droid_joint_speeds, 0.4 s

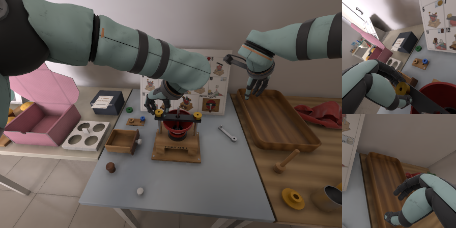R joints 135 57 -129 91 -114 87 -96, 601 -278 202, 0 0 -100, 54 -84 0, 34, tips 13 16 104, 20 63 105, 5 63 105. L joints 132 26 -113 83 140 -110 173, 536 45 175, 1 1 -100, -41 -91 -1, 24, tips 13 -21 105, 20 -56 106, 5 -58 105. Torso joints 196. Base. Camera 181 0 500, 73 1 -68, 1 -100 0

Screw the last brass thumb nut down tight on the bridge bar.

[0.00, 0.00, 0.00, 0.00, 0.00, 0.00, 0.00, 0.57, 0.000, 0.000, 0.000, 0.000, 0.000, 0.000, 0.000, 0.000, 0.000, 0.04, 0.11, 0.01, 0.21, -0.28, 0.25, -0.30, 0.93, 0.005, -0.035, -0.010, -0.002, 0.018, -0.006, 0.000, 0.016, -0.004, -0.001, 0.000, 0.000, 0.000]
